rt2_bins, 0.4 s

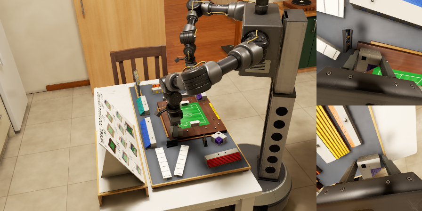R 437 -175 58, 0 0 -100, 26 -97 0, 71. L 429 404 78, 1 0 -100, 42 -91 1, 57. Base. Camera 147 1646 1090, 23 -80 -56, -97 -24 -6

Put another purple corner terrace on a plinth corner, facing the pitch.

0 128 128 127 128 129 128 152 128 128 128 128 128 128 106 128 128 128
